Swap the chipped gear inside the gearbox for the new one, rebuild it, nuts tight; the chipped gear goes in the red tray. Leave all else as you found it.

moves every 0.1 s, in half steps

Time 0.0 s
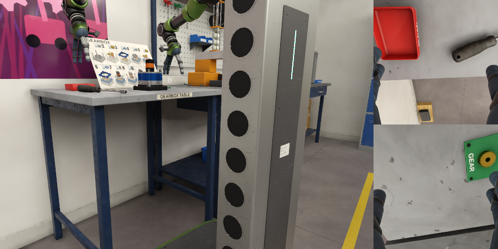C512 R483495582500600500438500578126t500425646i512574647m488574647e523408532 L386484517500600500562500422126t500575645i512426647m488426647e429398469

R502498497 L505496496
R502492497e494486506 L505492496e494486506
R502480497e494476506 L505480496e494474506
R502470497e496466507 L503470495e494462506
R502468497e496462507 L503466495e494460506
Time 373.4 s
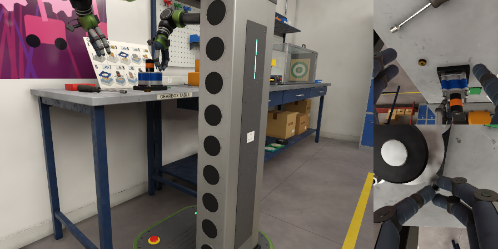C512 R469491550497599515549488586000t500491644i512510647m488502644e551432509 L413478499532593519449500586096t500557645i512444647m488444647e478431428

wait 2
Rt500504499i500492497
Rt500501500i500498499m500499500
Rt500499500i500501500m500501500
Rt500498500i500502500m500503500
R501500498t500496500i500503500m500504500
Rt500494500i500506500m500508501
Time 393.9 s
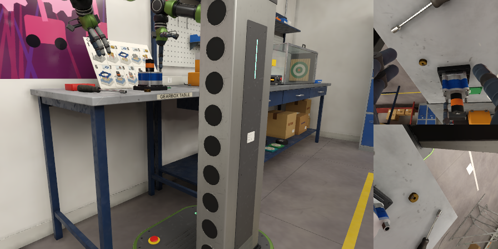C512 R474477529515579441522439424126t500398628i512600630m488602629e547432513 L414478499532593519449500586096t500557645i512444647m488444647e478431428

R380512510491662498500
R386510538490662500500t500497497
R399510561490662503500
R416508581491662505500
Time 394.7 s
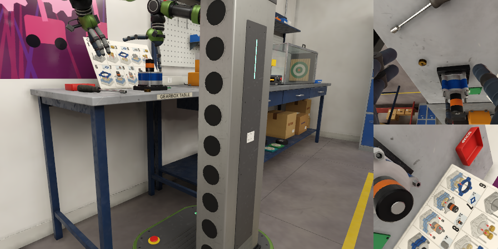C512 R444477550438578499422438496126t500395625i512600630m488602629e543432515 L413478499532593519449500586096t500557645i512444647m488444647e478431428

R538510611499662507500t500501501
R562510599501662508500
R583510585503664510500
R601510566504664508500
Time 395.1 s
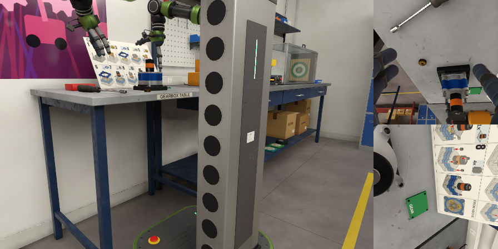C512 R452477569460579547447438558126t500396625i512600630m488602629e542432515 L414478499532593519449500586096t500557645i512444647m488444647e478431428

R613510543505664507500t500501501
R620510515506664505500t500502501
R620508490509664502500
R615508463510666500500t500502501
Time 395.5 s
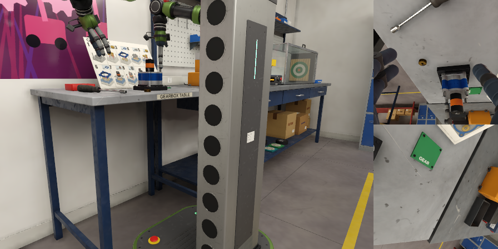C512 R472477573511579560512439578126t500397627i512600630m488602629e543432514 L414478499532593519449500586096t500557645i512444647m488444647e478431428

R605508440511666499500
R590510421510666497500
R571510406508664496500t500499499
R548510393506664492500t500498498
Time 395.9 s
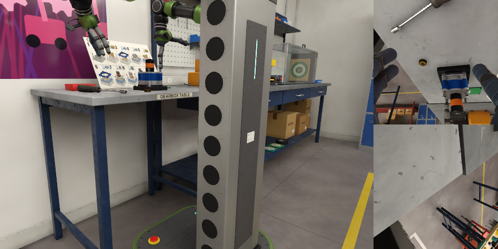C512 R487477561554579529569439539126t500399628i512600630m488602629e546432513 L413478499532593519449500586096t500557645i512444647m488444647e478431428

R524506392505656491500
R509494418503616490500t500498498
R501484453t500497498
R502482481
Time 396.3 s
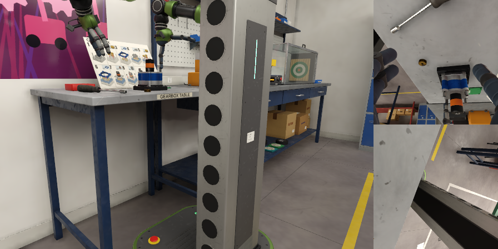C512 R490476547561578487577437486126t500397627i512600630m488602629e546432513 L413478499532593519449500586096t500557645i512444647m488444647e478431428

hold
Rt500501500
Rt500502501
hold
